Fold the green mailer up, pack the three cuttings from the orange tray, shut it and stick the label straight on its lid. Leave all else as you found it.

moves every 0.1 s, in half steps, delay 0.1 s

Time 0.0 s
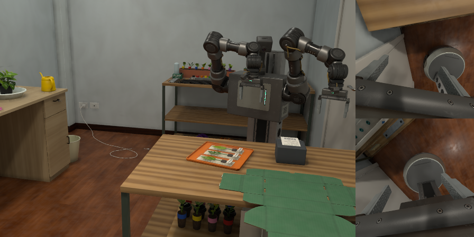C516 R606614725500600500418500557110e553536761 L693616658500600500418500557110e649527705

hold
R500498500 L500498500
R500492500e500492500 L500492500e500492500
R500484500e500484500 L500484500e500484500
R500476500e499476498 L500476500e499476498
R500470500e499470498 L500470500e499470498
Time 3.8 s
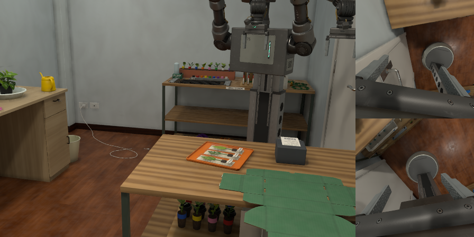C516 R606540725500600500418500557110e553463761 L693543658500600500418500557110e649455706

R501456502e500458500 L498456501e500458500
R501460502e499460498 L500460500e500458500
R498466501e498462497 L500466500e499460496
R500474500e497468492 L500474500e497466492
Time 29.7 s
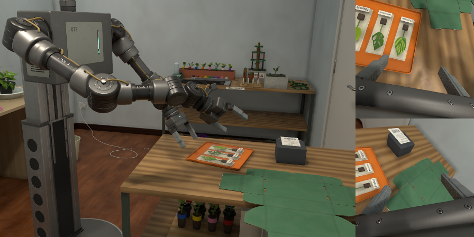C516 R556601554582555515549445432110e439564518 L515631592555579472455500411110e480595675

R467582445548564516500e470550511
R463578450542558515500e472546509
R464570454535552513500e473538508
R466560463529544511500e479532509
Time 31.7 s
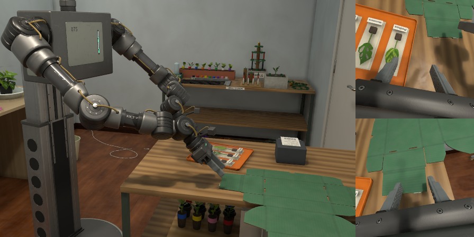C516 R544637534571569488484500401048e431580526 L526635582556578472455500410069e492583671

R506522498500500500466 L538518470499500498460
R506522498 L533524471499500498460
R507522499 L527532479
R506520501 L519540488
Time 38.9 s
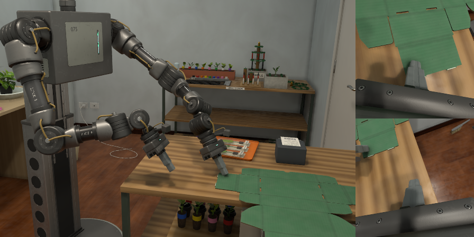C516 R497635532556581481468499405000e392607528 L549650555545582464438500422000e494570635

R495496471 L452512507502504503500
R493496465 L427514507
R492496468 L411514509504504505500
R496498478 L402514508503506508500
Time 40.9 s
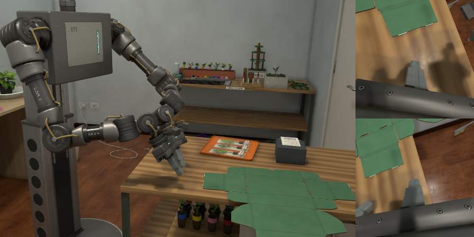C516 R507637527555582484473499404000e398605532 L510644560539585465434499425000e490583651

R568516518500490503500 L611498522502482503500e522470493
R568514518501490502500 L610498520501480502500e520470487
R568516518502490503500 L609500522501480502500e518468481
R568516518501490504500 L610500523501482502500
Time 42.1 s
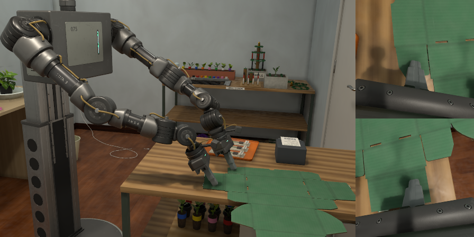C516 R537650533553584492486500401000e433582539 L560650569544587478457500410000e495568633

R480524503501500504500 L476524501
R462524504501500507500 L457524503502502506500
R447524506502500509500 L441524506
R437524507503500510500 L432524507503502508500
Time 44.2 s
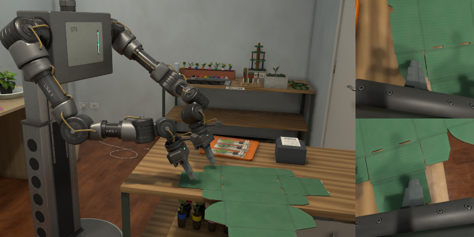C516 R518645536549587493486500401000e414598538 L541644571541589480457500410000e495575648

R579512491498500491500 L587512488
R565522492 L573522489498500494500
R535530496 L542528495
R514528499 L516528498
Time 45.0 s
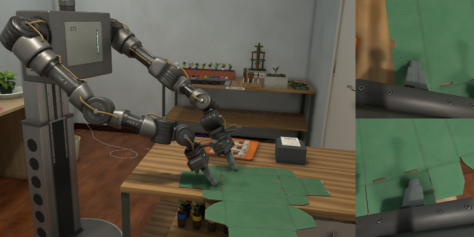C516 R536650534555583491486499401000e433583540 L561650568546586478457500410000e494567632

R460526501502500506500 L452526504502502506500
R443526502502500509500 L432528507
R433526499 L422528508503502508500
R435528498501500512500 L422528508e493528533
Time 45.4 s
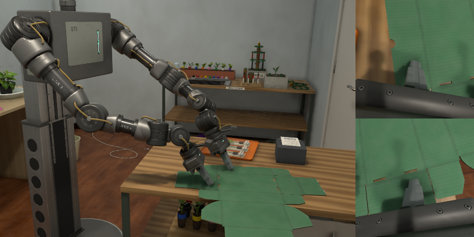C516 R531650534555583492486499401000e425590538 L555650569547585478457500410000e495572640

R438528498 L428528506503502510500e491524525
R439528497501500512500e450534488 L427528507e489528524
R435528498501500512500 L425528508
R434526496501500512500 L424528506505502509500
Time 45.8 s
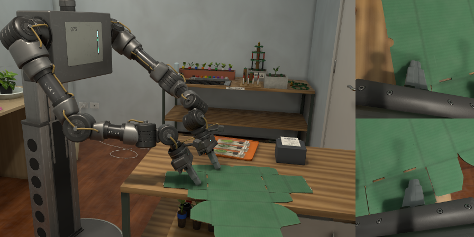C516 R520650534554584492486499401000e414598537 L542650570546586478457500410000e494577648

R435528498501500512500 L424528506
R438528495501500512500 L427528507
R438528498501500512500 L427528507
R435528498501500512500 L427528507503502510500
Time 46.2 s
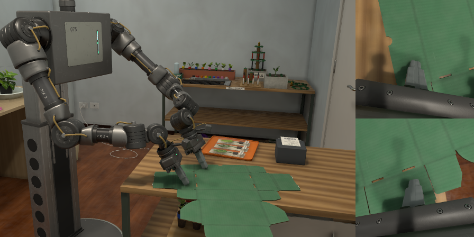C516 R511650534552585492486499401000e404604536 L531650571546586478457500410000e491582652

R435528498501500512500 L427528507e474526505
R435528498501500512500 L425528508e472526504
R435528498501500512500 L425528508e470530503
R435528498501500512500 L425526508505502509500e466534502
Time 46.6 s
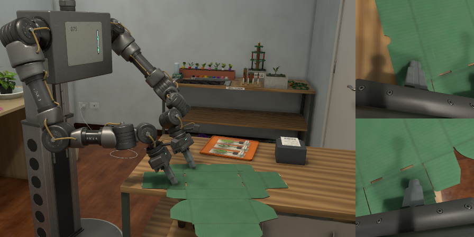C516 R498650535549587493487500401000e395607537 L517650572544587478457500410000e487586655

R435528498501500512500 L424528506
R435528498501500512500 L427526507
R435528498500500513500 L425526505
R432528498 L425526505505502509500
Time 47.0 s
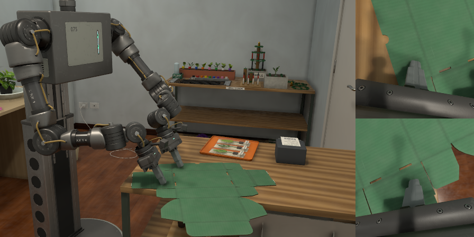C516 R488650535547588494487500401000e386611540 L504650573544587479457500410000e481592655

R432528498501500512500 L425526505
R435528498501500512500 L428526506
R443528499 L434526506
R453528499501500512500 L447526506
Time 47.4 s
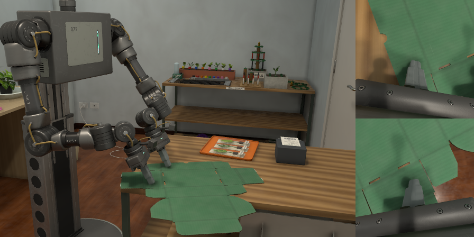C516 R477650535545589494487500401000e377613544 L491650574543588480457500410000e472599655

R468528498 L464526503
L480526503503502508500
R485526497 L487526503
hold
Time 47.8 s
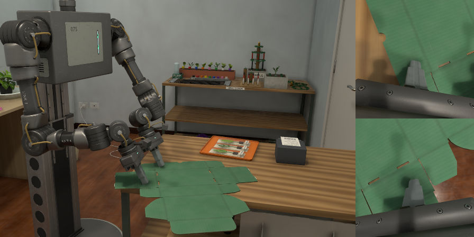C516 R472650535543590494487500401000e374614546 L486650574542588480457500410000e468601655

R488524497 L488520501
R490508497 L494496499
R494490499 L506470498
R504472499 L545460495
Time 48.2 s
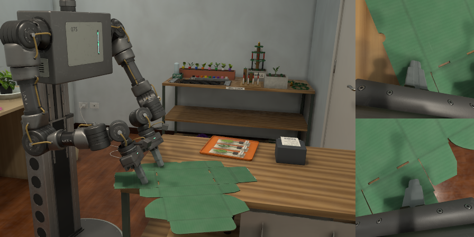C516 R472650535542591494487500401000e375614548 L485650575541589480456500410000e465603655

R517458502 L576472494
R536468507 L599486491
R555486512 L605496488500498500500
R564498511 L604502487
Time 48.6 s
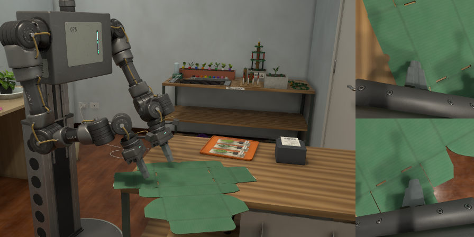C516 R475644536541591494487500401000e381613552 L498644573539590481456500410000e466602650

R563500509 L603500485
R561500510 L601498487
R563500512 L600498488
R564502513 L603500488e555442480
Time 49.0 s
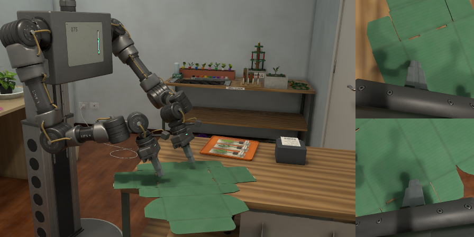C516 R489643538540591494487499401000e392610545 L520644570539590481457500410000e482591649

R563504512 L600504485
R553512509 L593512486
R541522506 L573524489
R521528504 L542528495
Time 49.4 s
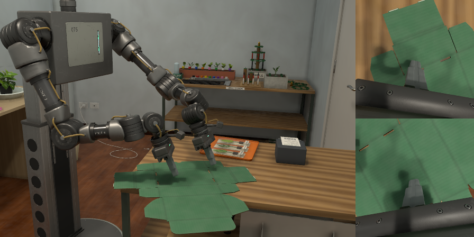C516 R501644540540592494487499401000e403605542 L541645567539590481457500410000e491579643

R507530502 L513530497
R498528501 L499530498
R497526500 L496528501
R493518501 L487524505
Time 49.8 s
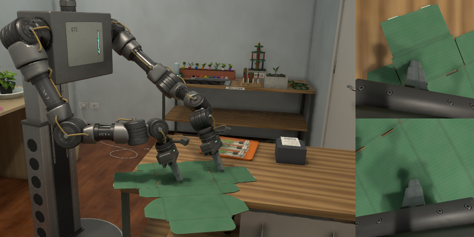C516 R504650541540591494487499401000e405604540 L547650566540590481457500410000e491576639

R486518498 L474524513
R475518497 L456524522
R465518494 L439524530504500505500
R461518492 L432524533e482538545
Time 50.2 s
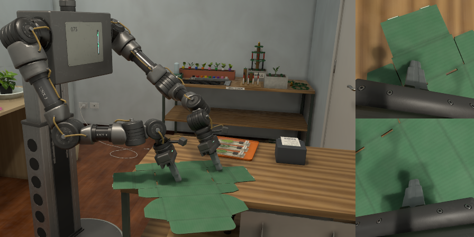C516 R503650541542591494487500401000e403605540 L544650567542589480457499410000e491579643

R464518490 L431524532502498506500e479534542
R469518489 L432524530
R470518488 L431526529503498508500
R469518489 L430526527
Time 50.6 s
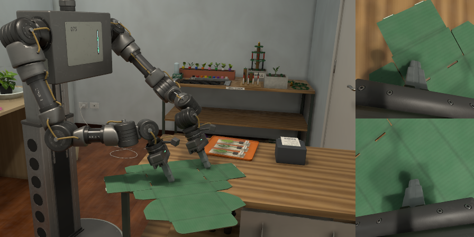C516 R496650540542591494487500401000e397607540 L532650573542588479458499409000e487586653

R467518488 L429526526505500506500
R470518488 L429526526505500506500
R471518489 L430524524505498506500
R470518491 L429524523
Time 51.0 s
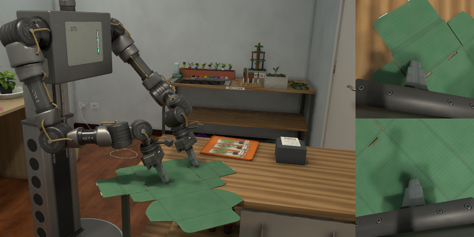C516 R491650538542591495487500401000e392609541 L522650577543588480459499409000e482592659

R471518492 L429524523
R472518494 L427524524503500508500e458532515
R475518494 L429524523503498508500
R478518497 L430524524
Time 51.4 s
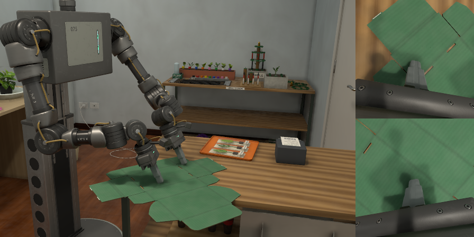C516 R486650537542591494487500401000e387611542 L508650581543588481461499408000e475598663

R479518499 L430524524
R481518502 L429524526
R485518504 L430524527505500506500
R489520509 L435524528503498508500
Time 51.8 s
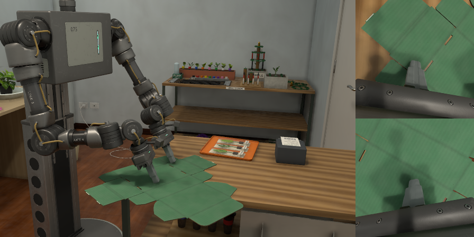C516 R482650538542591494487500401000e384612543 L496650585543588482462499408000e467603667

R494520512 L443524524
L461524518
R499518506
hold
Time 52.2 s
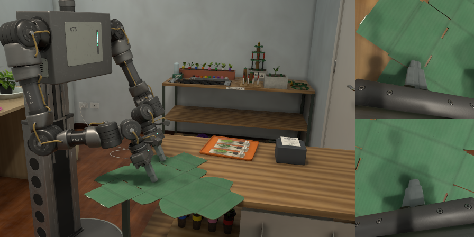C516 R481650540541591494487499401000e383612543 L487650589543589482463499407000e461606670

hold
R508516504 L482526506
R519514508 L469526509
R531514514 L453528511
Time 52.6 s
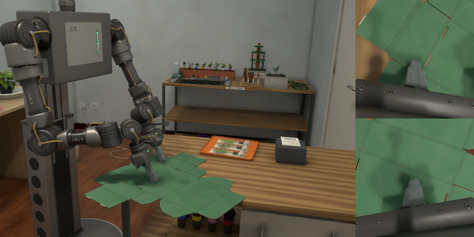C516 R481650540541591494487499401000e383612543 L486650589542589482463499407000e460607671

R539514518 L444528513
R540514522 L440528511
R537514522 L443528509
R532514518500500500500 L449528507
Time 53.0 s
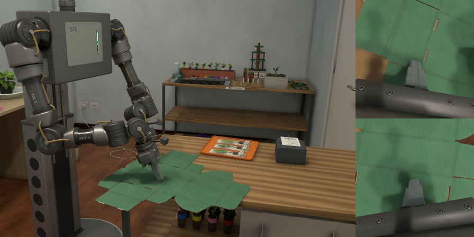C516 R487650543540591494487499401000e389610542 L478650591543588482464499407000e457608672

R495502494 L506502501500500500510
L508502501500500500505
hold
hold
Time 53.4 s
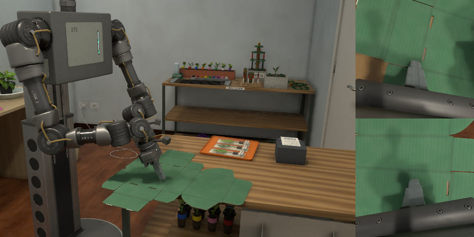C516 R488650543540591494487499401000e389611542 L478650591543588482463499407003e457608673

hold
L500492500
L507482499
L537482502501502502500
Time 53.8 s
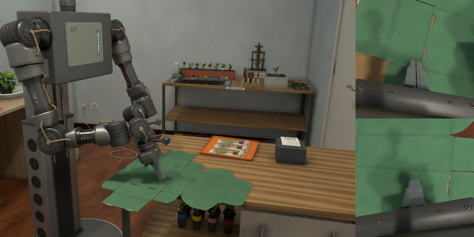C516 R488650543540591494487499401000e389610542 L478650591543589482463499407000e455609673

L569492507502504503500
L581506510502504503500
R502504499 L575516508502504503500
R502508499500502500500 L548524503
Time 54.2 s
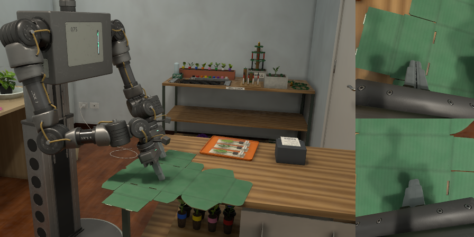C516 R488650543540591494487499401000e389610542 L489648592540590482461500408000e452610671

R502514499502504499500 L516528500500502500500
R502514503 L498522507
R506514508 L491522512
R511514517 L484522522502498503500
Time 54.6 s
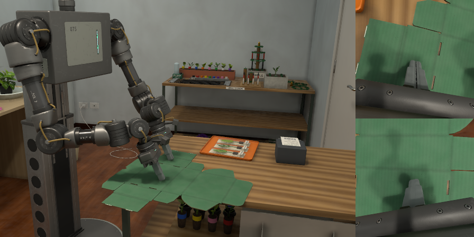C516 R488650543542591493485500401000e389610541 L495650592541589482460499408000e460606673

R517514525 L478522530
R522514528 L480522533
R526514530 L489522534505498503500
R529514531 L502522534
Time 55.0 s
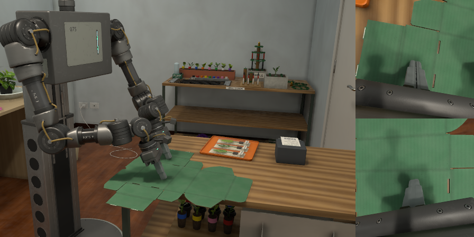C516 R489650546541591493484499401000e392609541 L493650595541589481461499408000e459607677

R531514529 L510522533504498505500
R531514527 L516522533502498503500
R527514522 L516522530
R520514515 L514522524
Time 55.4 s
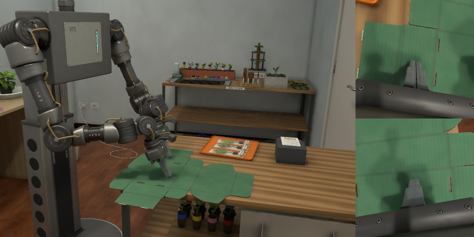C516 R494650550541591493485499401000e397608541 L493650600541589481462498407000e456608681

L511522517
hold
hold
R507510502 L507516512e513490500
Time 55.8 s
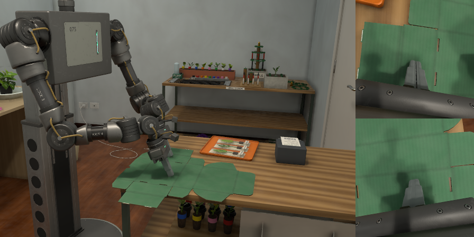C516 R496650552541591493485500401000e398607542 L494650602541589481462498407000e455608682

R507496502e500482500 L507504512e513478500
R507478502e500466500 L507484509e508464501
R504456502e500456500 L505462506e496458498
R498444501e500454503 L498446501e481464489
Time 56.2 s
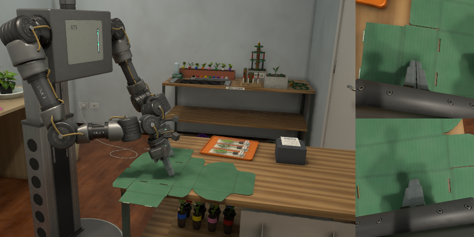C516 R497648552540591494485500401000e399604542 L496649603540590483463499407000e456605682

R496452498e498456501 L494450499e489460493
R498460497e499456498 L496460498e504454499
R502472499e499456496 L502470499e523446510
R504484502e500468497 L502484503e525458513
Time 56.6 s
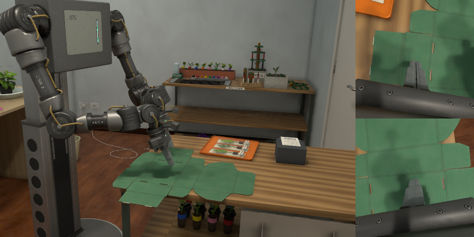C516 R496638552541591494485500401000e398595542 L495639603540590483463500407000e454596681

Le513480507
hold
L498500497500500500500
hold
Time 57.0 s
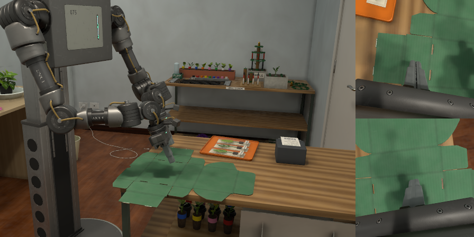C516 R497636552541591494485500401000e398591542 L495637603540590484463500407000e457591682

hold
Re504496486
Re511490471
Re516486462
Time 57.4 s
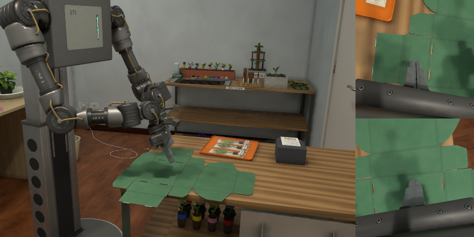C516 R497636553541591494485500401000e399591541 L495637603540590484463500407000e457591682

Re520484461
Re525480460
Re528476461
Re529472459
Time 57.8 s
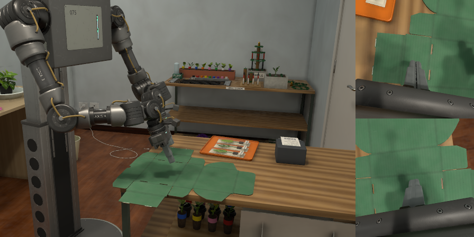C516 R497636552541591493485500401000e403588532 L495637603540590484463500407000e457591682

Re532470460
Re532470462
hold
hold
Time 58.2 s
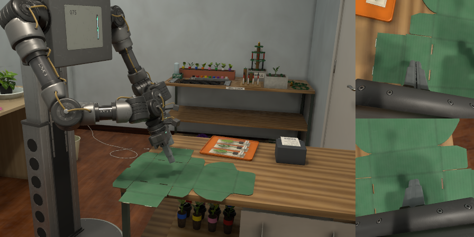C516 R497636552541591493485500401000e409582524 L495637603540590484463500407000e457591682

hold
R498500501
hold
hold
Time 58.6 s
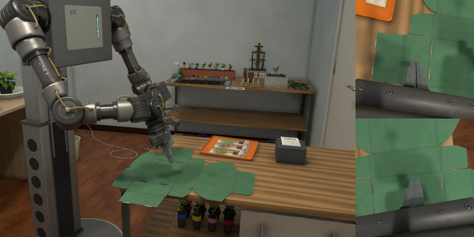C516 R497636552541591494485500401000e410581523 L495637603540590484463500407000e457591682

Le514494492
Le527490486
Le533486484
L500502500e533486484
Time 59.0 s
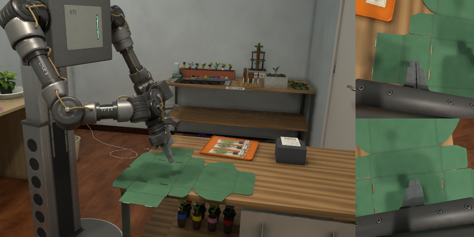C516 R497636552541591494485500401000e410581523 L495637603541590483463500407000e460590681

Le539482482
Le543478484
Le533482490
L501502502
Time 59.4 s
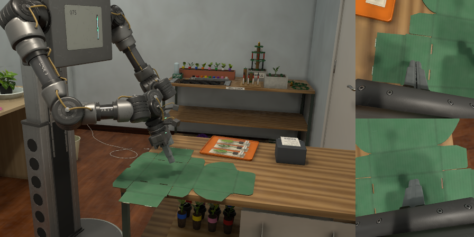C516 R497636552541591494485500401000e410581523 L495637603541590483463500407000e469586678

hold
hold
hold
R521508476499508496500 L533510500500496500500
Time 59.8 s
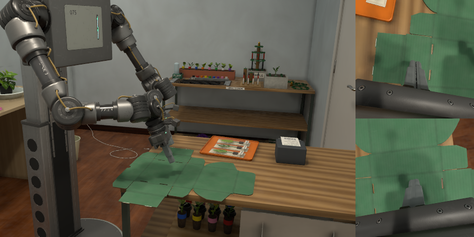C516 R497636552541591494485500401000e410581523 L495637603541590484463500407000e471585678

R543516454499516493500 L568520502499492498500
R549526446498518491500 L590526508500492497500
R542536457499516493500 L590526508499492496500e557452514
R523546471 L587524508498492497500e545460505
